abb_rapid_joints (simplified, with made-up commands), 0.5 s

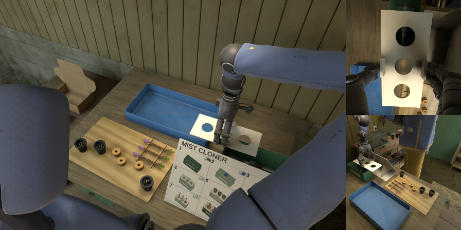R joints 124 47 -127 120 -72 13 -9, 658 -313 251, 0 -4 -100, -97 24 -1, 110, tips 0 -66 177, 15 66 179, -15 66 179. Torso joints 792. Base. Camera -39 -230 1068, 67 13 -74, 18 -98 -1
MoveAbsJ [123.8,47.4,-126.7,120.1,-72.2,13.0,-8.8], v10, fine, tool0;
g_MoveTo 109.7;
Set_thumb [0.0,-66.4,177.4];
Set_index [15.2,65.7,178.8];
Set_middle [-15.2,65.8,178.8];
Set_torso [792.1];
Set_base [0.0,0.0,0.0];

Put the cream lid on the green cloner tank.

MoveAbsJ [125.2,58.6,-131.0,118.8,-75.5,8.9,-19.9], v300, fine, tool0;
g_MoveTo 94.6;
Set_thumb [0.0,-40.0,176.5];
Set_index [15.2,44.3,178.8];
Set_middle [-15.2,44.4,178.8];
